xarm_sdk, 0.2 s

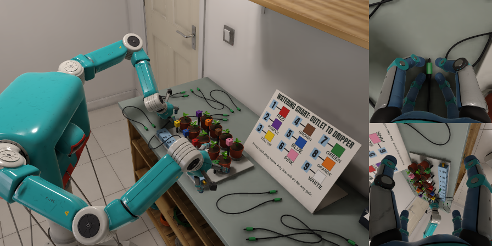R 604 -139 248, 25 60 -76, -96 24 -12, 126, tips 0 -73 123, 72 0 123, 0 72 123, -72 0 123. L 433 454 34, 28 63 -73, 85 19 49, 27, tips 0 20 123, 21 0 123, 0 -21 123, -20 0 123. Base. Camera 603 -938 1003, -6 81 -59, 100 8 0
right.set_servo_cartesian([604.0, -138.8, 248.4, -170.9, 39.7, -98.3])
right.set_gripper_position(850)
right.move_thumb(0.0, -72.6, 123.2)
right.move_index(72.5, 0.0, 123.2)
right.move_middle(0.0, 72.4, 123.3)
right.move_ring(-72.4, 0.0, 123.3)
left.set_servo_cartesian([432.7, 453.8, 33.7, 145.8, -28.7, 120.4])
left.set_gripper_position(184)
left.move_thumb(0.0, 19.7, 123.4)
left.move_index(21.0, 0.0, 123.1)
left.move_middle(0.0, -20.9, 123.2)
left.move_ring(-20.4, 0.0, 123.5)
base.move(0.0, 0.0, 0.0)

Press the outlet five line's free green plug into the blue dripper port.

right.move_thumb(0.0, -72.5, 123.2)
right.move_index(72.3, 0.0, 123.3)
right.move_middle(0.0, 72.3, 123.3)
right.move_ring(-72.3, 0.0, 123.3)
left.set_servo_cartesian([432.0, 453.7, 27.8, 145.8, -28.7, 120.4])
left.set_gripper_position(167)
left.move_thumb(0.0, 19.2, 123.4)
left.move_index(19.3, 0.0, 123.0)
left.move_middle(0.0, -19.3, 123.1)
left.move_ring(-18.9, 0.0, 123.5)
